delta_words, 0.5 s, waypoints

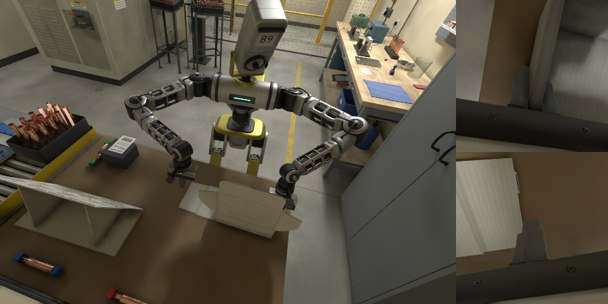R -142 757 555, -7 100 1, -98 -7 16, 0. L 246 787 426, -13 91 -40, -96 -1 29, 9. Base. Camera 1630, 5 70 71, 100 -7 0

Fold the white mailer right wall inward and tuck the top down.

R right 9 down 41 near 3 cw 7 L right 3 down 11 near 1 tipaway 0 close 3 B500500500
